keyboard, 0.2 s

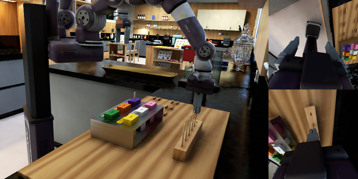R 256 280 771, -1 100 0, 88 1 -47, 1. L -70 67 1317, 0 100 0, 54 0 -84, 94. Base. Camera 404, 1 27 96, 100 -6 0

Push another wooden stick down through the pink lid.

R> r17 x1
